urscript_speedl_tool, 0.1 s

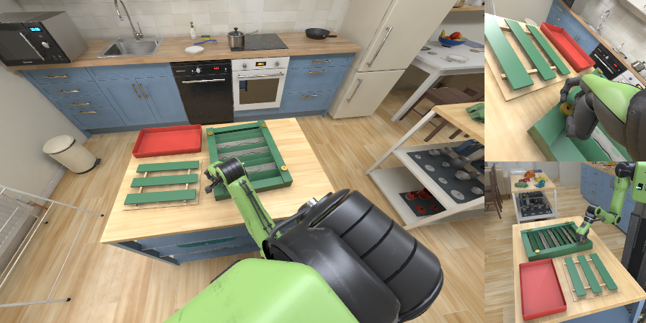R -105 599 357, 0 100 0, -55 0 83, 9, tips 4 30 107, 30 63 108, 6 45 72, -10 41 64. Base. Head -35 52. Camera 650, 0 79 62, 100 0 0

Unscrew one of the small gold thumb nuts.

speedl(in_tool([0.000, 0.000, 0.000, 0.00, 0.00, 0.00]), a=5)
rq_move(216)
set_thumb([0.051, -0.007, 0.000])
set_index([-0.052, 0.002, 0.000])
set_middle([0.000, 0.000, 0.000])
set_ring([0.000, 0.000, 0.000])
set_base([0.000, 0.000, 0.00])
set_head([0.00, 0.00])
